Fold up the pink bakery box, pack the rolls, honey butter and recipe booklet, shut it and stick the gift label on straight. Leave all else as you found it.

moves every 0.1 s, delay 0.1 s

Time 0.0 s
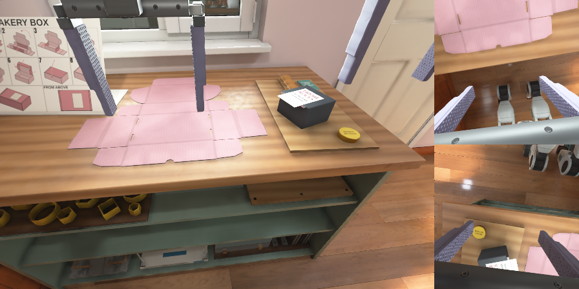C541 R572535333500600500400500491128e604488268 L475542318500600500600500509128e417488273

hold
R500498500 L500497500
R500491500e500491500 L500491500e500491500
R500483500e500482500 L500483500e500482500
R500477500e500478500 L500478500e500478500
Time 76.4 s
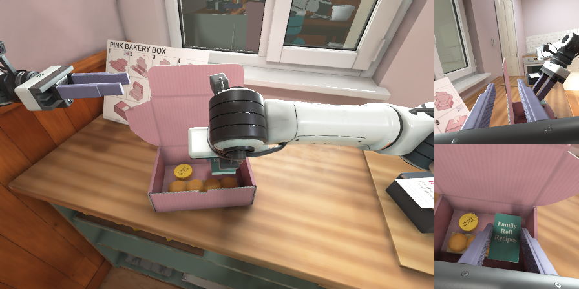C541 R496585336496579561600500508054e570542306 L450545353600500509509498400044e385533273

R489500499
hold
hold
R500517499
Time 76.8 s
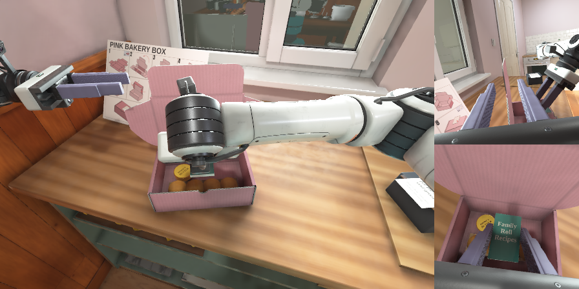C541 R490586336495579562600500509054e567540306 L450545353600500509509498400044e385532273

R500533498
R501533499
R501525500
R500518500
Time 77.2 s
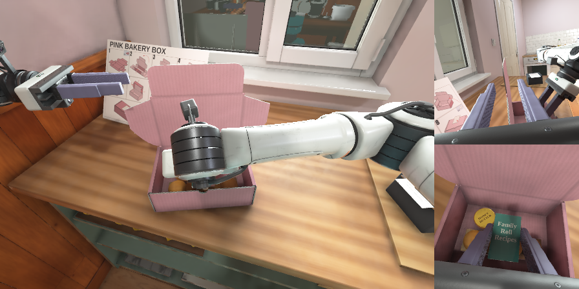C541 R490596335495579562600500509054e568546306 L450546353600500509509498400044e385532273

R500513500500500500510
R500507499
hold
hold
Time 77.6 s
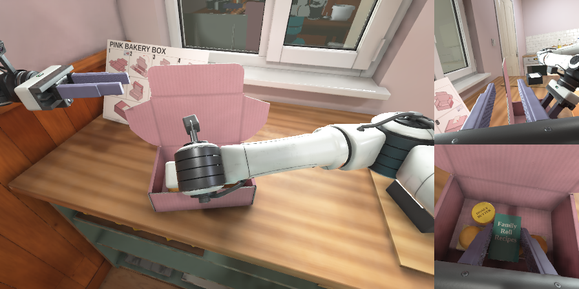C541 R490602335495579562600500509054e568549305 L450545353600500509509498400044e385532273

hold
hold
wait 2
R500484501
R500467501
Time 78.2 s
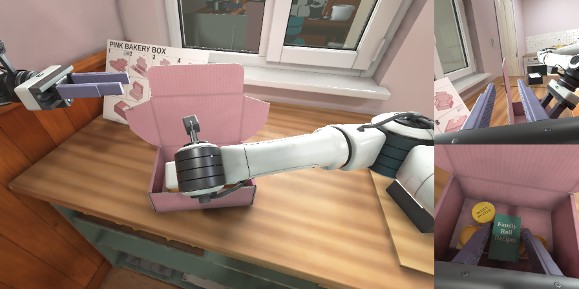C541 R490602335495579562600500509064e568549305 L450545353600500509509498400044e385532273

R500462500
R504464500499499500472
R523470505498493500500
R544477510497487499500
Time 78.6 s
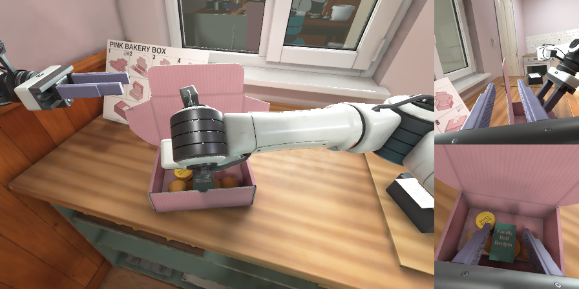C541 R491587335494579561600500510064e569542306 L450545353600500509509498400044e385532273

R555480511496485499500
R555481511495485499500e569491470 Le500500500
R552480512495485499500
R549477512496483499500
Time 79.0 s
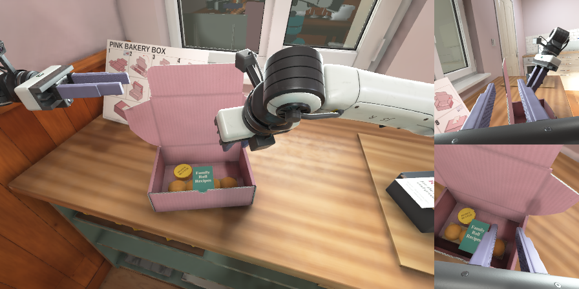C541 R513577340483582554595500531036e598538297 L450545353600500509509498400044e385532273

R537477512495478497500
R524477512494473495500
R513475512494469493500
R508474512494467492500
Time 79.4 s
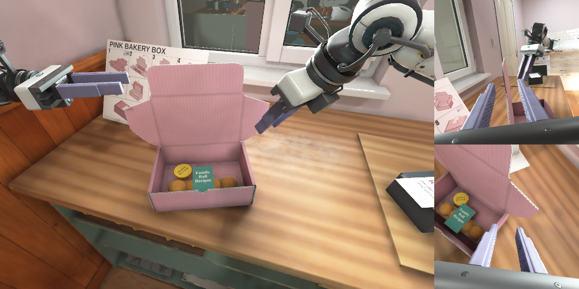C541 R530567345470587539580500560036e612535286 L450545353600500509509498400044e385532273

R506474513494466492500
R506476513494465493500
R504483516495467493500
R502492520497469492500
